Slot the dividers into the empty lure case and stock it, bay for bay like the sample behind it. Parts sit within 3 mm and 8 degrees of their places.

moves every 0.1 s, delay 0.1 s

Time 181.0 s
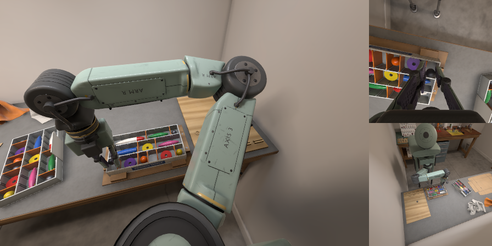C546 R443599304500600500410500456021e531543323 E486546

R500505500
hold
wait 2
R501500501
hold
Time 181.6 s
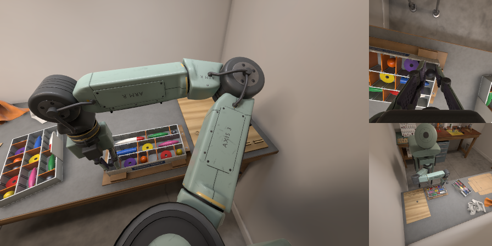C546 R442601304500600500410500456021e531544323 E486546

R501500501
hold
hold
hold
R500500500500500500510
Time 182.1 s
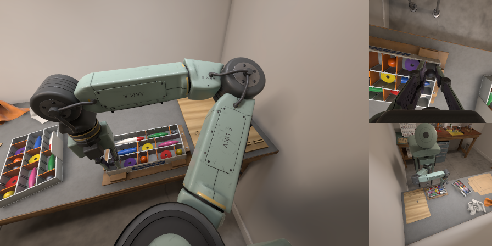C546 R443601304500600500410500456021e531544323 E486546

hold
hold
hold
hold
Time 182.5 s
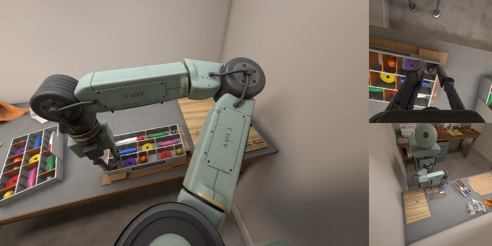C546 R443601304500600500410500456031e531544323 E486546

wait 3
R502493501500500500505
R506487504
R519487512
R532491520
